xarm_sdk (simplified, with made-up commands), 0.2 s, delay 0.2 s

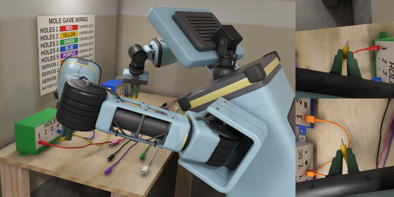R 609 -251 86, 15 -21 -97, -89 -46 -4, 11. L 546 270 85, 6 30 -95, 98 -19 1, 11. Base. Camera -98 960 506, 44 -85 -30, -88 -48 6
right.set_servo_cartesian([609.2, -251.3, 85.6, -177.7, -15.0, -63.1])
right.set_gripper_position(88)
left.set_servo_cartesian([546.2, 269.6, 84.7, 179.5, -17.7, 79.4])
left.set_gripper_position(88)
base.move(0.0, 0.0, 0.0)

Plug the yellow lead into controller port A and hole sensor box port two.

right.set_servo_cartesian([614.4, -172.5, 84.1, -174.5, -13.8, -46.9])
right.set_gripper_position(0)
left.set_servo_cartesian([560.9, 263.4, 84.4, 179.1, -17.8, 62.1])
left.set_gripper_position(0)
base.move(-0.1, 0.0, 0.0)
